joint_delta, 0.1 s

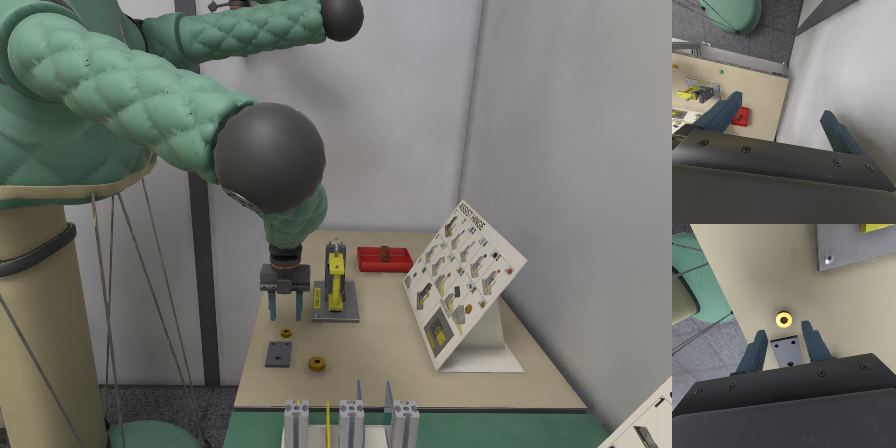R joints 77 35 -123 120 -123 63 7, 505 -87 57, 0 0 -100, 100 1 0, 48. L joints 98 -7 63 137 64 102 46, 302 577 641, 0 0 -100, 0 100 0, 110. Torso joints 864. Base. Camera 586 -992 602, 3 94 -33, 100 -2 3

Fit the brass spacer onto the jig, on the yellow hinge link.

R493496499491495496499500
